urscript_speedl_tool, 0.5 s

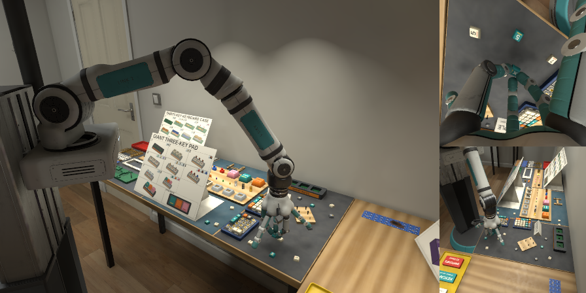R 180 587 756, 0 100 0, -44 0 90, 12, tips 0 -15 147, 110 -36 132, 9 12 147, -8 11 146, -111 -36 131. Base. Camera 644, -1 34 94, 100 2 0

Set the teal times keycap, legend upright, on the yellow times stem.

speedl(in_tool([0.017, 0.098, -0.011, 0.00, 0.00, 1.24]), a=5)
rq_move(238)
set_thumb([0.000, 0.000, 0.000])
set_index([0.000, 0.000, 0.000])
set_middle([0.000, 0.000, 0.000])
set_ring([0.000, 0.000, 0.000])
set_little([0.000, 0.000, 0.000])
set_base([0.000, 0.000, 0.000])
